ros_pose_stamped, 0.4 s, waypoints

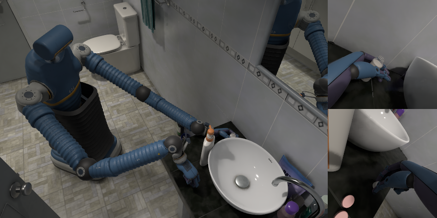R 1030 -304 783, 0 1 -100, 88 -47 0, 19, tips 15 24 144, 24 58 142, 6 59 142, -9 35 58. L 1215 -27 790, 79 -61 -9, -62 -79 0, 0, tips 15 -35 144, 22 -51 140, 6 -46 141, -10 -45 137. Camera 1136 -853 1867, -27 64 -72, 94 35 -3
right_pose: {position: {x: 1.0300, y: -0.3039, z: 0.7831}, orientation: {x: -0.858, y: -0.514, z: -0.003, w: 0.004}}
right_gripper: {position: 0.0195}
right_thumb: {thumb_x: 0.0149, thumb_y: 0.0242, thumb_z: 0.1444}
right_index: {index_x: 0.0237, index_y: 0.0583, index_z: 0.1420}
right_middle: {middle_x: 0.0062, middle_y: 0.0590, middle_z: 0.1421}
right_ring: {ring_x: -0.0088, ring_y: 0.0355, ring_z: 0.0577}
left_pose: {position: {x: 1.2149, y: -0.0267, z: 0.7905}, orientation: {x: 0.697, y: -0.240, z: 0.639, w: 0.220}}
left_gripper: {position: 0.0000}
left_thumb: {thumb_x: 0.0148, thumb_y: -0.0347, thumb_z: 0.1443}
left_index: {index_x: 0.0223, index_y: -0.0508, index_z: 0.1404}
left_middle: {middle_x: 0.0060, middle_y: -0.0462, middle_z: 0.1405}
left_ring: {ring_x: -0.0103, ring_y: -0.0454, ring_z: 0.1367}

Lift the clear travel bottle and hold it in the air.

right_pose: {position: {x: 0.9985, y: -0.2871, z: 0.8367}, orientation: {x: -0.848, y: -0.529, z: -0.020, w: -0.011}}
right_gripper: {position: 0.0049}
right_thumb: {thumb_x: 0.0158, thumb_y: 0.0347, thumb_z: 0.1444}
right_index: {index_x: 0.0226, index_y: 0.0530, index_z: 0.1401}
right_middle: {middle_x: 0.0062, middle_y: 0.0537, middle_z: 0.1400}
right_ring: {ring_x: -0.0088, ring_y: 0.0347, ring_z: 0.0581}
left_pose: {position: {x: 1.2146, y: -0.0270, z: 0.7906}, orientation: {x: 0.697, y: -0.240, z: 0.639, w: 0.220}}
left_thumb: {thumb_x: 0.0152, thumb_y: -0.0410, thumb_z: 0.1435}
left_index: {index_x: 0.0216, index_y: -0.0468, index_z: 0.1397}
left_ring: {ring_x: -0.0112, ring_y: -0.0460, ring_z: 0.1368}
